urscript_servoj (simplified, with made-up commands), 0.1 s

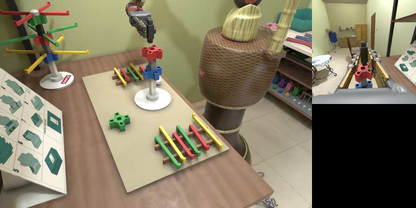R joints 23 30 27 100 66 98 20, 502 74 338, -3 100 -2, 100 3 1, 26. Torso joints 261. Base. Camera 685 897 634, -20 -76 -62, -97 25 0
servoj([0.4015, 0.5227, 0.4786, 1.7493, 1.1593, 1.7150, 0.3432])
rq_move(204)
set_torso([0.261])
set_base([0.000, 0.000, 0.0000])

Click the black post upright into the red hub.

servoj([0.3877, 0.5357, 0.4990, 1.7606, 1.1765, 1.7115, 0.3120])
rq_move(254)
